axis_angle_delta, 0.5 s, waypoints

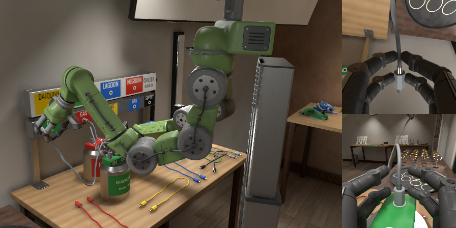R 502 -103 227, 18 98 3, 98 -18 1, 26, tips 18 -21 147, 18 21 147, -18 21 146, -18 -20 147. L 616 171 378, 57 -15 -81, 28 96 2, 3, tips 19 9 147, 18 -10 148, -18 -13 146, -18 15 146. Base. Camera 6 1086 767, 19 -94 -28, -98 -21 4

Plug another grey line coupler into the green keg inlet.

right position: -0.2 -1.4 0.3; gripper: 3.3; thumb: 0.0 -0.4 0.0; index: 0.0 0.4 0.0; middle: 0.0 0.4 0.0; ring: 0.0 -0.5 0.0
left position: -0.2 0.3 0.0; rotation: 0.94 0.03 0.33 1.5; gripper: 0.0; thumb: 0.0 -1.8 -0.9; index: 0.0 2.6 -1.4; middle: 0.0 2.1 -1.1; ring: 0.0 -2.2 -1.0
base: 0.0 0.0 0.0
